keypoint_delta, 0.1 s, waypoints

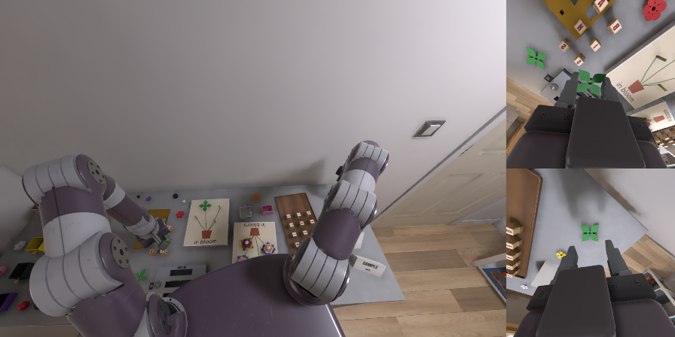R 439 766 525, -1 100 0, 66 1 75, 54. L -370 762 250, 0 100 1, 76 0 65, 44. Base. Head -17 50. Camera 876, 0 77 64, 100 0 0

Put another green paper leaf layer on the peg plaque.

R501500500 L535504574496500496504499500 E501500
